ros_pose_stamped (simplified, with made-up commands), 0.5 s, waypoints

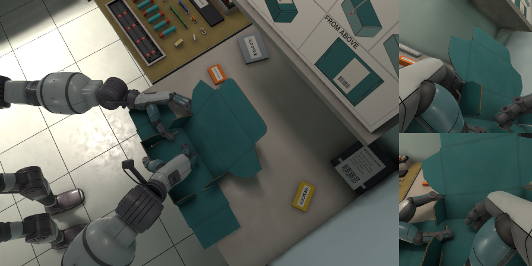R 688 -115 48, -16 63 -76, 98 0 -20, 98, tips 21 -1 153, 30 118 155, 6 118 155. L 760 -33 17, 31 -87 -39, -94 -21 -28, 75, tips 35 -14 153, 29 -110 154, 6 -108 154. Base. Camera 753 -397 934, 6 33 -94, 94 -34 -6
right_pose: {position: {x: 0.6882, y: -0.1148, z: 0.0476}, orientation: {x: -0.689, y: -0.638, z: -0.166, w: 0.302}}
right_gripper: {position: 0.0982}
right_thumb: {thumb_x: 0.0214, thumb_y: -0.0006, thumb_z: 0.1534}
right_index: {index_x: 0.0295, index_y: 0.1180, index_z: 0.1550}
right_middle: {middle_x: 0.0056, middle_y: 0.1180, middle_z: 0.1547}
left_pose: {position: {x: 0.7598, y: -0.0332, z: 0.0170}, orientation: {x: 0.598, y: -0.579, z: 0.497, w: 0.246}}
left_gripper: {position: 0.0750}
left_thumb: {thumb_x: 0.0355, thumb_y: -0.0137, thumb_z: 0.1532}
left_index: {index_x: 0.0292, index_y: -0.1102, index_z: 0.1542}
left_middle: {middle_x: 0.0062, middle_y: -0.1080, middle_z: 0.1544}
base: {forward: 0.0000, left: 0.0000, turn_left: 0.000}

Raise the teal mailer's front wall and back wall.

right_pose: {position: {x: 0.6899, y: -0.1165, z: 0.0390}, orientation: {x: -0.691, y: -0.633, z: -0.158, w: 0.312}}
right_gripper: {position: 0.0946}
right_thumb: {thumb_x: 0.0204, thumb_y: 0.0027, thumb_z: 0.1533}
right_index: {index_x: 0.0294, index_y: 0.1189, index_z: 0.1541}
right_middle: {middle_x: 0.0056, middle_y: 0.1180, middle_z: 0.1548}
left_pose: {position: {x: 0.7583, y: -0.0346, z: 0.0113}, orientation: {x: 0.592, y: -0.588, z: 0.496, w: 0.239}}
left_gripper: {position: 0.0790}
left_thumb: {thumb_x: 0.0216, thumb_y: -0.0086, thumb_z: 0.1532}
left_index: {index_x: 0.0301, index_y: -0.1081, index_z: 0.1545}
left_middle: {middle_x: 0.0063, middle_y: -0.1082, middle_z: 0.1544}
base: {forward: 0.0001, left: -0.0001, turn_left: 0.000}
